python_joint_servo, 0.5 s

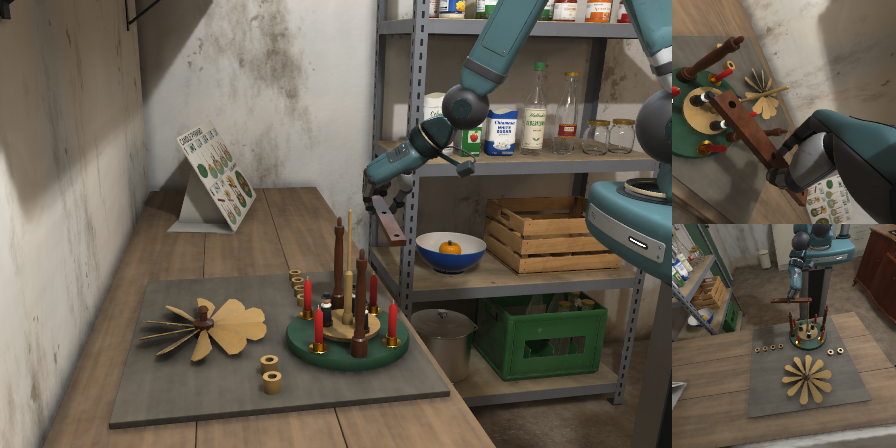R joints 25 16 139 -20 -40, 464 -198 233, 5 -45 -89, 99 10 0, 13, tips 14 25 124, 15 63 125, 6 44 69. Torso joints 712. Camera 608 848 521, -6 -96 -29, -100 5 2
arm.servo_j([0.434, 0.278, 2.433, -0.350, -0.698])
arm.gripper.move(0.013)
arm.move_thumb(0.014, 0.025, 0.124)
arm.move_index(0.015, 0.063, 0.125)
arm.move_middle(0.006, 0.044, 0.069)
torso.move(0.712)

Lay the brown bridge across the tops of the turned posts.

arm.servo_j([0.265, 0.207, 2.272, -0.052, -0.535])
arm.gripper.move(0.000)
arm.move_thumb(0.015, 0.030, 0.123)
arm.move_index(0.015, 0.058, 0.124)
arm.move_middle(0.006, 0.043, 0.070)
